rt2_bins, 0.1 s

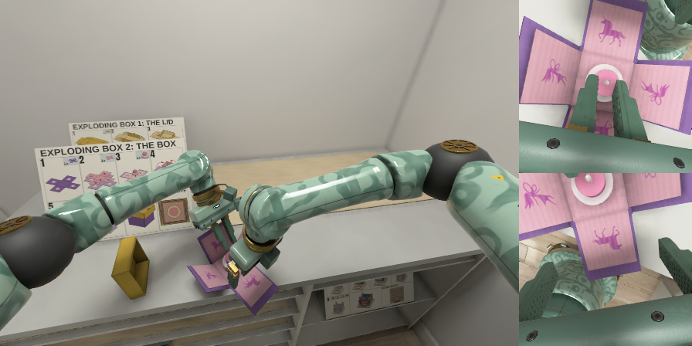R 441 -48 94, 16 11 -98, 57 -82 0, 103. L 519 3 88, -41 -28 -86, -57 82 0, 16. Base. Camera 178 -16 530, 81 -15 -56, -18 -98 0

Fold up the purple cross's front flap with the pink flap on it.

0 125 126 119 122 136 128 0 128 128 127 128 128 128 230 128 128 128
